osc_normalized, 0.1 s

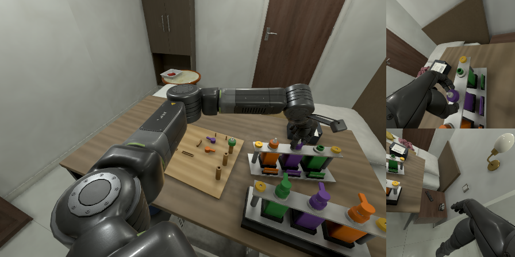R 365 -335 1190, 0 0 -100, 100 0 0, 96, tips 15 -12 123, 21 106 124, 4 106 125, -13 107 122, -28 104 102. L 602 196 982, -1 0 -100, -100 7 1, 33, tips 15 -23 125, 24 -71 125, 6 -71 125, -9 -40 66, -21 -40 59. Base. Head 54 37. Camera 62 70 1396, 44 65 -62, 81 -59 -3

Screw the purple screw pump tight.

[0.000, 0.000, 0.000, 0.000, 0.000, 0.000, -1.00, 0.000, 0.000, 0.000, 0.000, 0.000, 0.000, 0.000, 0.000, 0.000, 0.000, 0.000, 0.000, 0.000, 0.000, 0.000, 0.004, 0.004, 0.001, 0.010, -0.004, 0.330, 0.31, 0.000, 0.000, 0.000, 0.000, 0.000, 0.000, 0.000, 0.000, 0.000, 0.000, 0.000, 0.000, 0.000, 0.000, 0.000, 0.000, 0.000, 0.000, 0.000, 0.000]
